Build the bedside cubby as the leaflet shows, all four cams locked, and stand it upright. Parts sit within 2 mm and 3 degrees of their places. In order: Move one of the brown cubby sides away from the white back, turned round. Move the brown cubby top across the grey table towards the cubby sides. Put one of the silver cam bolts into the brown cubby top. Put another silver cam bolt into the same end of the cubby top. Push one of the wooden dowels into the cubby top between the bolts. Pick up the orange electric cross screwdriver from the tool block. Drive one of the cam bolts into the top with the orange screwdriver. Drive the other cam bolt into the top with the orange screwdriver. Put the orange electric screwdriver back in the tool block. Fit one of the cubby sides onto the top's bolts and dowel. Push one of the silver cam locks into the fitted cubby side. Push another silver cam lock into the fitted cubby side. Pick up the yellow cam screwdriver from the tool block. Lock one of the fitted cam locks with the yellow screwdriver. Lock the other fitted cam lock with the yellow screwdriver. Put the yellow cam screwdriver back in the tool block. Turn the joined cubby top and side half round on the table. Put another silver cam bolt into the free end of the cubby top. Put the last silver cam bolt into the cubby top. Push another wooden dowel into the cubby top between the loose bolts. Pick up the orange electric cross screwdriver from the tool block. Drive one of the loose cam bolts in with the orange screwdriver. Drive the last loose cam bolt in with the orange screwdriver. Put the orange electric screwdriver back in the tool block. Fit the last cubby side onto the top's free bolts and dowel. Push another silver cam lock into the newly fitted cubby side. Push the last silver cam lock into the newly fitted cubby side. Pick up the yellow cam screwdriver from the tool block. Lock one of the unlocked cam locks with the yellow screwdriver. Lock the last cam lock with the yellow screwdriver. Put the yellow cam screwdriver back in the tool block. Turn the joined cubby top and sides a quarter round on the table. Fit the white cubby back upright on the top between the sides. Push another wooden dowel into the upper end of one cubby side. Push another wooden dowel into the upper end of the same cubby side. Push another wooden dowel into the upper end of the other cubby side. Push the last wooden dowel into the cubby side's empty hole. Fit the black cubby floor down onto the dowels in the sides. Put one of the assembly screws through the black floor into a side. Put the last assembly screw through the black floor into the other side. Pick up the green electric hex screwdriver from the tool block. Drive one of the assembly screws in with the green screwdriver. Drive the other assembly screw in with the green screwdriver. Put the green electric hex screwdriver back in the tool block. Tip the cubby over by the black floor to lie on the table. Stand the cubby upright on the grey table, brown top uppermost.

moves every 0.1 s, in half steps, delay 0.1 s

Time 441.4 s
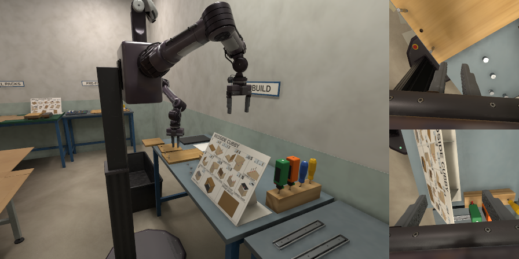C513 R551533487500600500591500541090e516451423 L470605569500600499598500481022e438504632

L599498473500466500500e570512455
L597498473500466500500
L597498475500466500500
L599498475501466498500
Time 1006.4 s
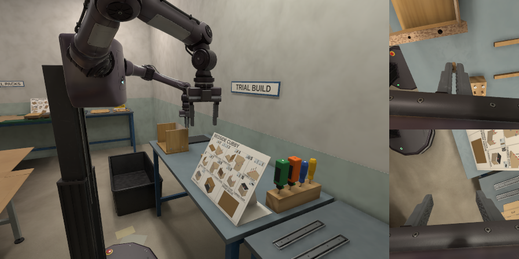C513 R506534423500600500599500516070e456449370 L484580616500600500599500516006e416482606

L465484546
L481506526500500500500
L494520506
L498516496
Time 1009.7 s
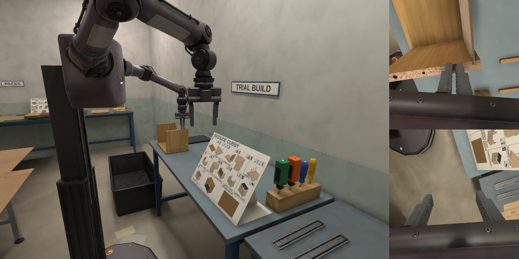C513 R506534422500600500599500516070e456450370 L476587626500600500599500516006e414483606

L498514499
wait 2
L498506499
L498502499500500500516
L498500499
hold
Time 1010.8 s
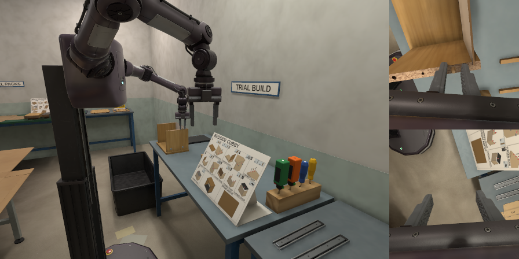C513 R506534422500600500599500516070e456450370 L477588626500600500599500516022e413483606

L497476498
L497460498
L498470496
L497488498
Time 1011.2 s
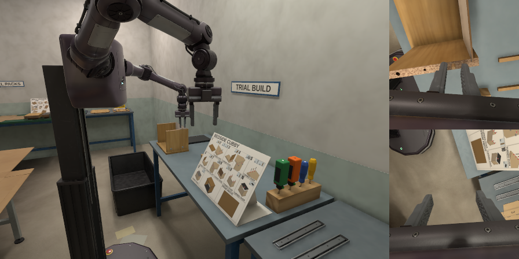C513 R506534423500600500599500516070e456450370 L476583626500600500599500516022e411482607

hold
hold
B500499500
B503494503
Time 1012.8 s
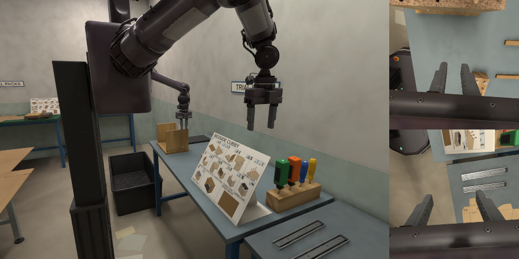C513 R554534407500600500593500537070e516450345 L481582599500600500593500537022e421482567

B511480513
B505491506
hold
hold
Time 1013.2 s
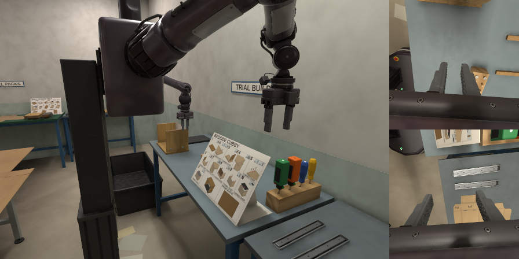C513 R564534405499600500591501540070e528450342 L483582594500600500591500541022e423481560

hold
hold
hold
hold
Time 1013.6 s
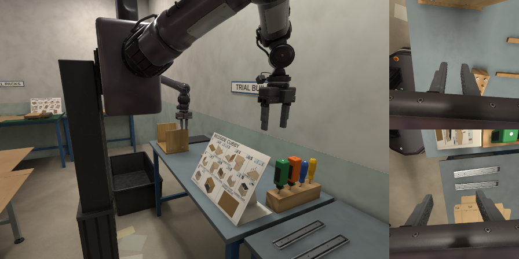C513 R562533407500600500591500541070e528450343 L481582596501600500591500541022e423481560

hold
hold
hold
L512508489
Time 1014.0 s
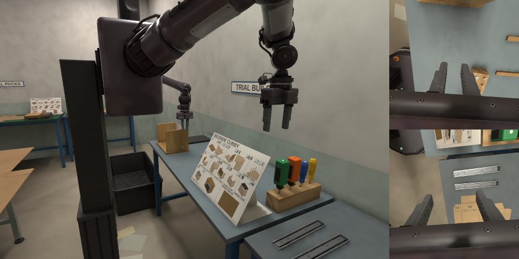C513 R563534406500600500591500540070e528450342 L482582595500600500591500541022e424482560

L531518478
L549528465
L562538458
L567542454
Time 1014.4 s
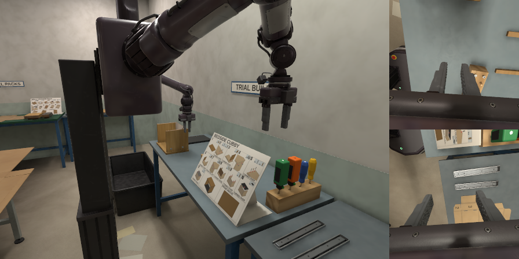C513 R563534406500600500591500541070e528450343 L490587590500600500591500541022e432485560

L564542454
L564540454
L564540454
L565540456
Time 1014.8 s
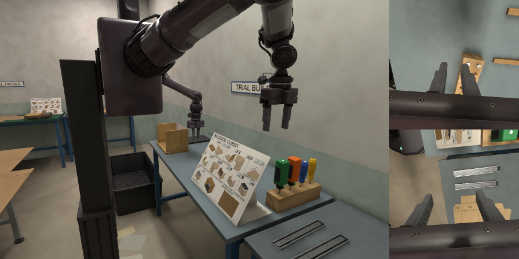C513 R563534406500600500591500540070e528450342 L503596582500600500591500541022e443489557

L565542456
L565542456
L561540457
L549530465
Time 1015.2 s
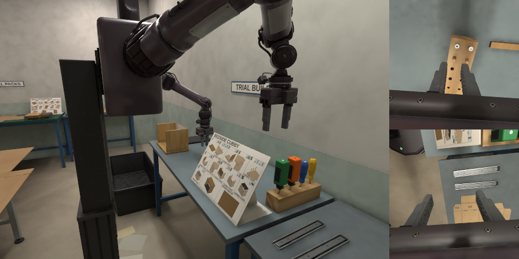C513 R563534406500600500591500540070e528450342 L518606572500600499591500541022e458497549

L536520474
L516510485
hold
hold
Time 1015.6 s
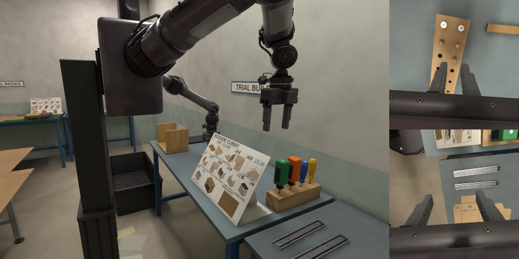C513 R563534406500600500591500540070e528450342 L527611566500600500591500541022e468502541

hold
hold
L494498500
L493498501
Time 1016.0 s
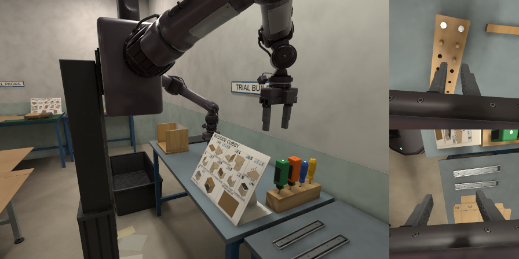C513 R563534406500600500591500540070e528450342 L527611567500600500591500541022e468502541

hold
hold
hold
L496512496
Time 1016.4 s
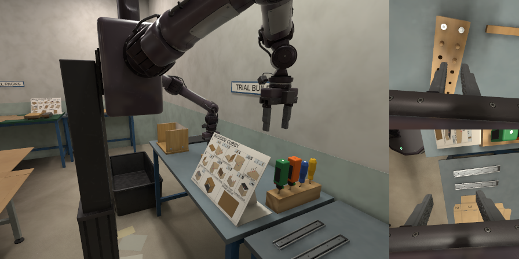C513 R563534406500600500591500541070e528450342 L526611567500600500591500541022e467502542

L498526494
L498530494
L499526496
L497522497
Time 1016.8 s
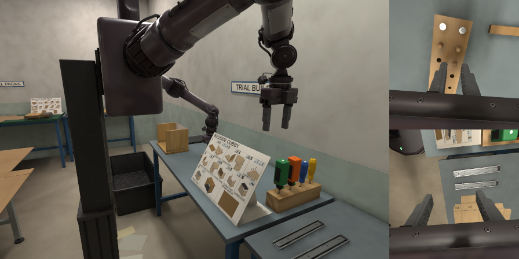C513 R563534406500600500591500540070e528450342 L527617567500600500591500541022e470505538

L496518498
hold
L495500497
hold
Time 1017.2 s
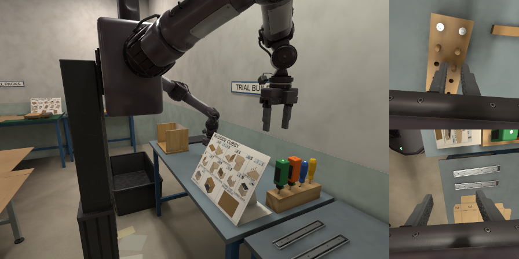C513 R563534406500600500591500541070e528450342 L527621567500600500591500541022e474510532

L493496495501500501478
L495496497
hold
hold
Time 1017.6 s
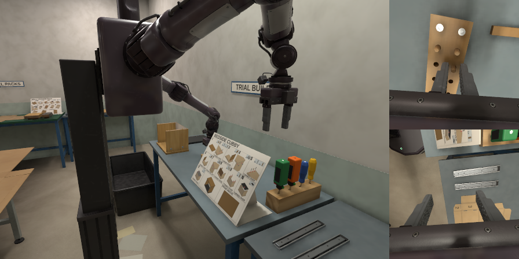C513 R563534406500600500591500540070e528450342 L527621567499600500591501541010e475510531

hold
hold
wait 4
L490494495
L489494494
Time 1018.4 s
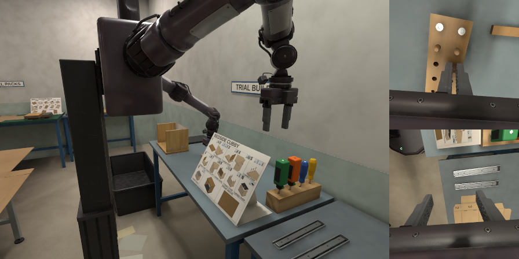C513 R563534406500600500591500540070e528450342 L527621567499600500591501541006e475510530

hold
hold
hold
L493482495
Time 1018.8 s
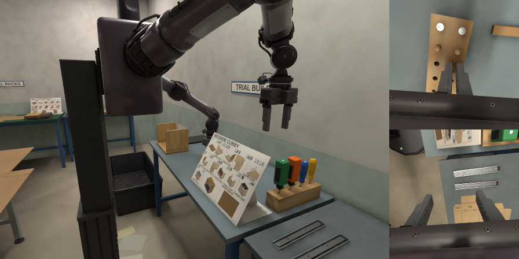C513 R563534406500600500591500540070e528450342 L527621567500600500591500541006e473509533

L493466495
L493450498499500499500
L489442502e473456542
L465442518
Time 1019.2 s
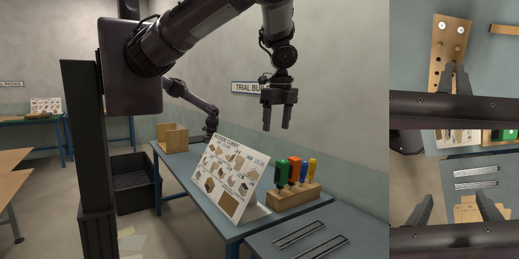C513 R563534406500600500591500540070e528450342 L527614566500600500591500541006e469504540

L438450533
L424456544
L418460549
L418462552
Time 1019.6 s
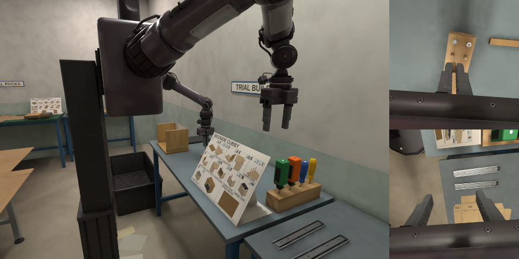C513 R563534406500600500591500541070e528450342 L515603573500600500591500541006e454495552

L419462550
L420460549
L420462549
L420462549
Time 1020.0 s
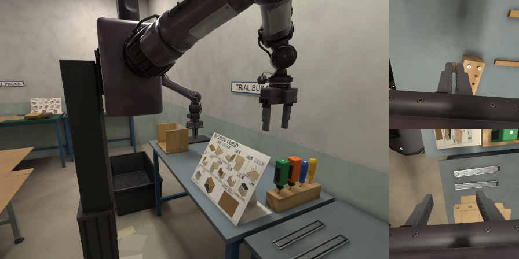C513 R563534406500600500591500541070e528450342 L498595585500600500591500541006e438489558

L421462549
L418462549
L418460549
L419462547
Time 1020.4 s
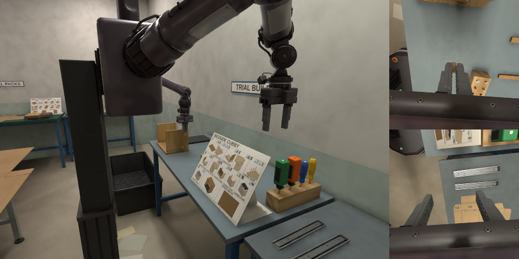C513 R563534406500600500591500541070e528450342 L480587596500600500591500541006e424484560

L420462549
L420462549
L423464546
L432472538
